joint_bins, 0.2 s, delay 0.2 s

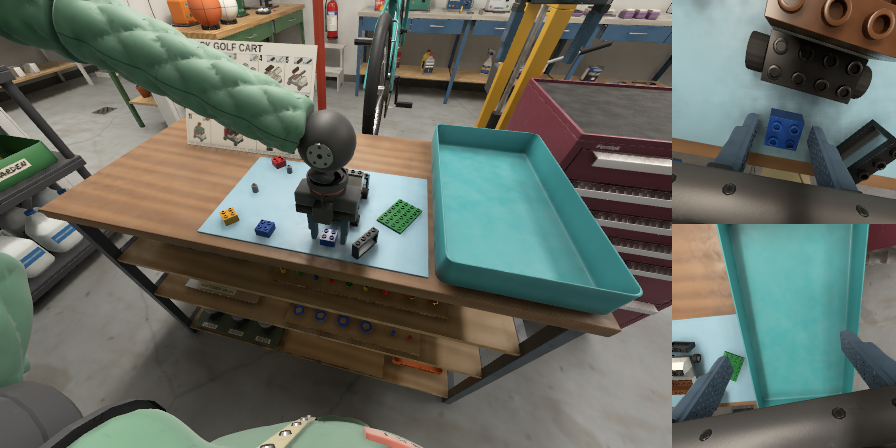R joints 120 52 -96 100 -69 104 -130, 735 -305 297, 0 0 -100, 0 -100 0, 110. L joints 120 35 -116 138 101 -68 88, 481 61 25, 0 0 -100, -14 -99 0, 51. Torso joints 506. Camera 141 7 416, 69 8 -72, 11 -99 0

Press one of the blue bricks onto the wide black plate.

128 128 128 128 128 128 128 255 128 128 128 128 128 128 128 0 128
